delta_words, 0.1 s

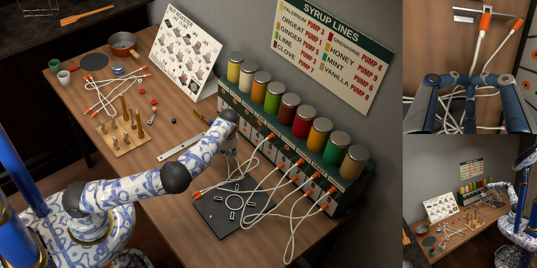R 94 1255 984, 1 98 20, 98 -5 18, 2, tips 0 -10 133, 8 5 134, -7 5 133. Base. Camera 1324, 0 76 65, 100 0 0

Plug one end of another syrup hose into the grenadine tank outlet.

R left 18 down 6 near 23 tipnear 2 ccw 11 close 2t500508495i490494492m508494493 B500500500
